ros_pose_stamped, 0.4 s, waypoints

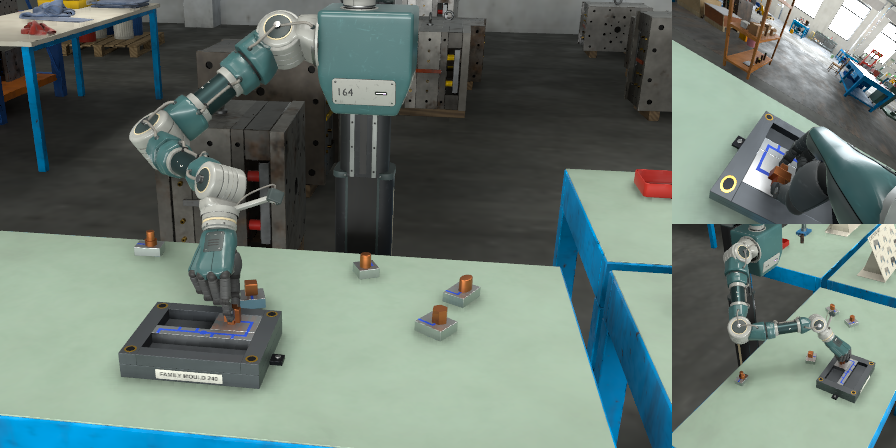R 589 -138 68, 3 16 -99, 100 1 3, 12, tips 14 28 124, 15 64 126, 7 45 62, -10 43 56, -22 41 51. Base. Camera 1720 231 698, -92 -15 -37, -17 99 1
pose: {position: {x: 0.5888, y: -0.1384, z: 0.0681}, orientation: {x: -0.701, y: -0.708, z: -0.067, w: 0.047}}
gripper: {position: 0.0116}
thumb: {thumb_x: 0.0145, thumb_y: 0.0281, thumb_z: 0.1240}
index: {index_x: 0.0154, index_y: 0.0643, index_z: 0.1258}
middle: {middle_x: 0.0066, middle_y: 0.0451, middle_z: 0.0623}
ring: {ring_x: -0.0099, ring_y: 0.0427, ring_z: 0.0557}
little: {little_x: -0.0218, little_y: 0.0414, little_z: 0.0506}
base: {forward: 0.0000, left: 0.0000, turn_left: 0.000}

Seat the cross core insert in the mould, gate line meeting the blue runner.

pose: {position: {x: 0.5879, y: -0.1372, z: 0.0685}, orientation: {x: -0.701, y: -0.708, z: -0.068, w: 0.048}}
gripper: {position: 0.0158}
thumb: {thumb_x: 0.0141, thumb_y: 0.0251, thumb_z: 0.1243}
index: {index_x: 0.0151, index_y: 0.0681, index_z: 0.1262}
ring: {ring_x: -0.0101, ring_y: 0.0421, ring_z: 0.0562}
little: {little_x: -0.0214, little_y: 0.0415, little_z: 0.0506}
base: {forward: -0.0004, left: 0.0001, turn_left: 0.000}
